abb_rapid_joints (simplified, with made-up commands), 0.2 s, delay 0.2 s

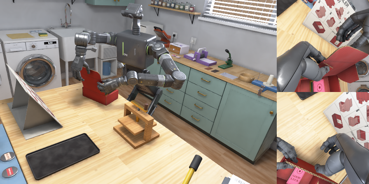R joints 106 -4 -86 36 89 -95 40, 591 17 1005, -50 0 -87, 87 -1 -50, 44, tips 15 17 124, 21 76 126, 4 76 125, -13 77 121, -28 78 110. L joints 64 53 -64 106 89 -30 76, 525 73 947, -10 -96 -27, -95 1 31, 1, tips 18 -33 123, 21 -49 125, 6 -50 125, -12 -51 120, -26 -50 109. Torso joints 233. Base. Camera 1421 884 1522, -77 -45 -46, -54 84 10
T_ROB_R: MoveAbsJ [106.4,-4.3,-86.4,35.7,89.4,-94.9,40.4], v10, fine, tool0;
T_ROB_R: g_MoveTo 43.9;
T_ROB_R: Set_thumb [15.0,17.3,124.3];
T_ROB_R: Set_index [20.7,76.5,125.6];
T_ROB_R: Set_middle [4.0,75.9,125.0];
T_ROB_R: Set_ring [-13.0,76.5,121.3];
T_ROB_R: Set_little [-27.9,78.2,109.5];
T_ROB_L: MoveAbsJ [63.9,53.0,-64.5,105.8,89.4,-29.9,76.3], v10, fine, tool0;
T_ROB_L: g_MoveTo 0.9;
T_ROB_L: Set_thumb [17.8,-33.2,123.0];
T_ROB_L: Set_index [20.9,-48.6,124.7];
T_ROB_L: Set_middle [5.8,-49.5,124.6];
T_ROB_L: Set_ring [-12.3,-50.6,120.4];
T_ROB_L: Set_little [-26.3,-49.7,109.0];
Set_torso [232.6];
Set_base [0.0,0.0,0.0];

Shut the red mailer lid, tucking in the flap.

T_ROB_R: MoveAbsJ [107.0,-7.1,-85.6,30.4,90.6,-97.8,36.7], v150, fine, tool0;
T_ROB_R: g_MoveTo 44.0;
T_ROB_R: Set_thumb [15.6,17.8,124.5];
T_ROB_R: Set_index [20.8,77.3,124.8];
T_ROB_R: Set_middle [3.9,75.9,125.0];
T_ROB_R: Set_ring [-13.0,76.4,121.2];
T_ROB_R: Set_little [-28.0,78.0,109.6];
T_ROB_L: MoveAbsJ [63.3,52.8,-65.6,105.9,88.0,-30.2,77.3], v80, fine, tool0;
T_ROB_L: g_MoveTo 0.0;
T_ROB_L: Set_thumb [20.4,-72.3,101.9];
T_ROB_L: Set_index [18.6,-26.2,112.0];
T_ROB_L: Set_middle [4.9,-37.5,117.6];
T_ROB_L: Set_ring [-11.9,-47.7,119.2];
T_ROB_L: Set_little [-26.6,-48.4,108.9];
Set_base [0.1,-0.2,0.0];
